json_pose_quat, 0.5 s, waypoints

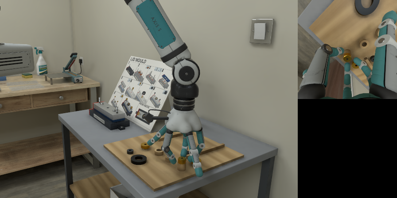R 317 -517 49, 0 0 -100, 89 -45 0, 38, tips 0 -28 146, 110 -36 132, 15 21 147, -16 21 147, -113 -37 129. Base. Camera -347 -787 413, 84 48 -26, 50 -87 1
{"arm": {"position": [0.317, -0.517, 0.049], "rotation": [0.002, -0.851, -0.525, 0.001], "gripper": 0.038, "thumb": [0.000, -0.028, 0.146], "index": [0.110, -0.036, 0.132], "middle": [0.015, 0.021, 0.147], "ring": [-0.016, 0.021, 0.147], "little": [-0.113, -0.037, 0.129]}, "base": [0.000, 0.000, 0.000]}

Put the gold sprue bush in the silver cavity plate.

{"arm": {"position": [0.317, -0.516, 0.047], "rotation": [0.001, -0.851, -0.525, 0.002], "gripper": 0.022, "thumb": [0.000, -0.020, 0.146], "index": [0.112, -0.037, 0.129], "middle": [0.010, 0.014, 0.147], "ring": [-0.010, 0.014, 0.147], "little": [-0.113, -0.036, 0.129]}}
